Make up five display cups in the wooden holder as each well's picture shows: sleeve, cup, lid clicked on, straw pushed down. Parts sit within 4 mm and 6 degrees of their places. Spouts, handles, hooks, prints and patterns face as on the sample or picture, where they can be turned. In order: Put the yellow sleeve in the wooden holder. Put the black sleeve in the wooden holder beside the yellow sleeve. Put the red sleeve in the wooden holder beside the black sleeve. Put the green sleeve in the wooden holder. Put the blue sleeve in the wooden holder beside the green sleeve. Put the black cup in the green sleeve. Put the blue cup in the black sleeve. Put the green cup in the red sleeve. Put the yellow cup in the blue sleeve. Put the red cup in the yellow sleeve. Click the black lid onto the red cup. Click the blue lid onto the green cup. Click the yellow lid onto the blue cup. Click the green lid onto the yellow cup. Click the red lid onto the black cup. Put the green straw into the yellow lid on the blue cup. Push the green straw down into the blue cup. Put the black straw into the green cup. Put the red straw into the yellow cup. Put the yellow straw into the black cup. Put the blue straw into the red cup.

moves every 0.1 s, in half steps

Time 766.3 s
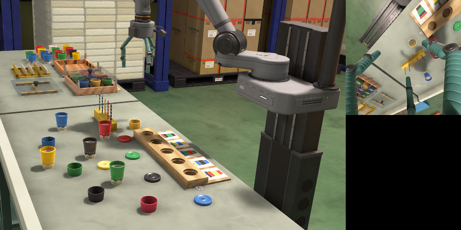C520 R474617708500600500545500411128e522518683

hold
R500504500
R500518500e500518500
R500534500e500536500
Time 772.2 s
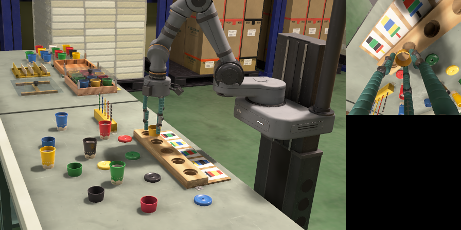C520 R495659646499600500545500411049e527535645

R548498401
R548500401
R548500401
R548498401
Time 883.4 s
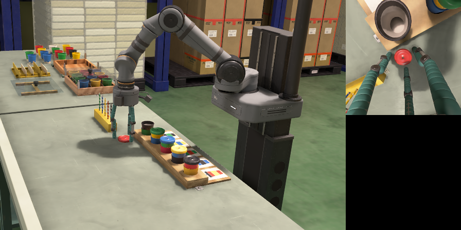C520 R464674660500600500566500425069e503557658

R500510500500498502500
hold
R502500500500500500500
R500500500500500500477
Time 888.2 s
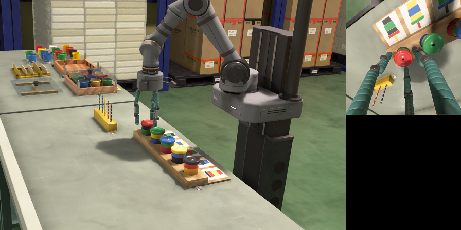C520 R486658663500600500566500425069e525540658

R500486500
R498470502
R490458510500498500500
R478456522500494500500
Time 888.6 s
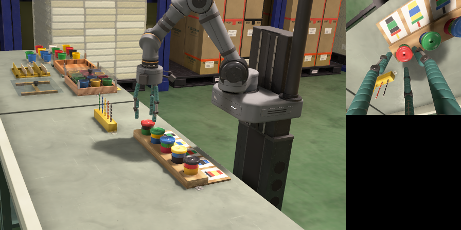C520 R485651664499600500567501426069e528538658

R456462543500490500500
R434472563500486500460
R424480574498484498460
R424484574498484498460e443524545
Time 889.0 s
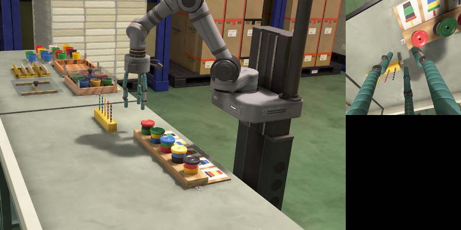C520 R470645678500600500575499434060e520539665

R424484574500484500460
R426484574502484502461
R423486575500484502500
R423486575500484502500
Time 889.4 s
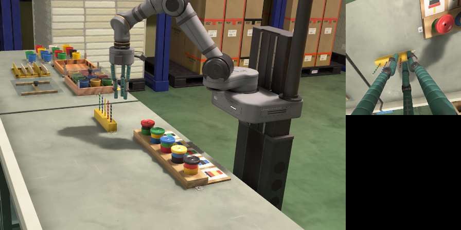C520 R454642694501600500583499444025e507544676

R423486575500482502500
R424486574500482502500
R424490574502484502500
R426498570500486502500
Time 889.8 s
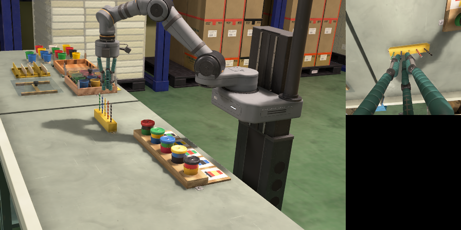C520 R437639710501600500589499455017e493552689

R443512555500488502500
R463522538500490502500
R479520516
R491516504
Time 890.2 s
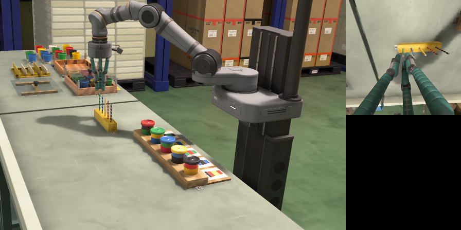C520 R430643717501600499592499460017e484560698

hold
R500502500502500502500
hold
hold
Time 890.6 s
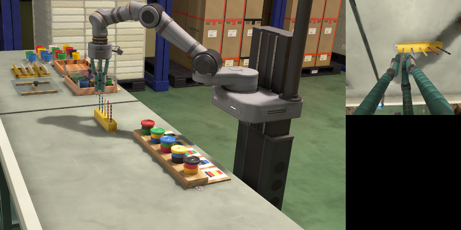C520 R430644717500600500592500460017e484560698

R500510500
R500522500
R500536500
R498542500
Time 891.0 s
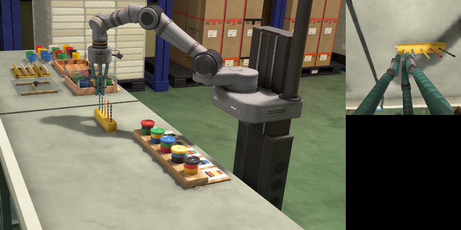C520 R430649717500600500592500460017e484561698

R498534500
R500524500
hold
hold
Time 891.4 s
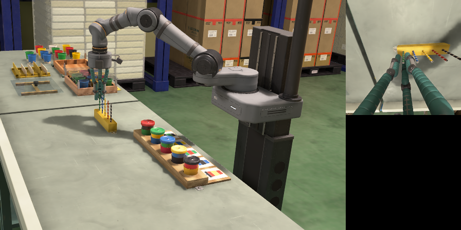C520 R429654717500600500592500460017e483564698

R500500500
R500500500500500500490
hold
hold
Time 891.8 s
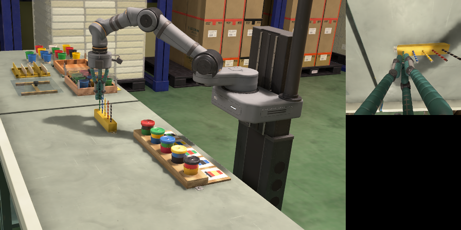C520 R430654717500600500592500460006e483564698

hold
hold
hold
R500486500
R500466500
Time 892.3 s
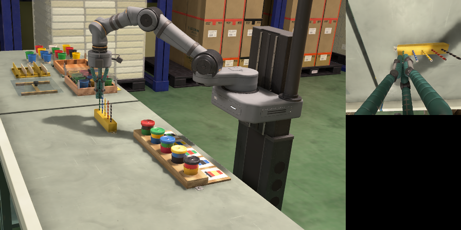C520 R429651717500600500592500460005e483563698

R500438502
R502414500
R505400495e514470499
R510396488
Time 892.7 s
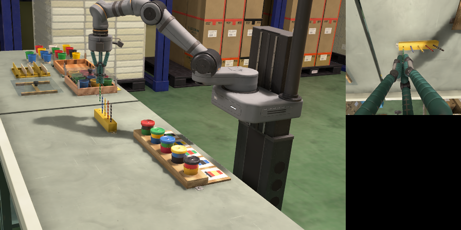C520 R430632717499600500592501460005e486557698

R520402471
R533412455
R548440436
R559468421
